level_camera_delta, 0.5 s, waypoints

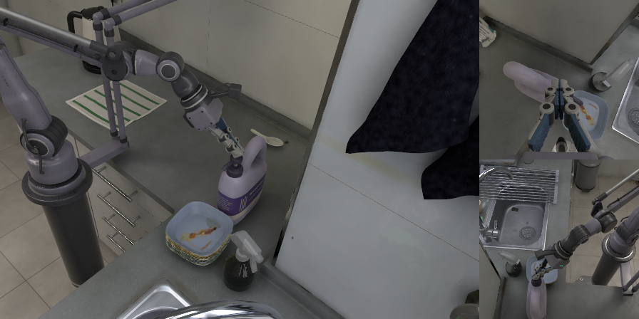R 53 561 650, 64 76 -12, -18 0 -98, 0. Camera 819, 7 67 74, 99 -11 0

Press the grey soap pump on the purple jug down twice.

R500500500500500500500
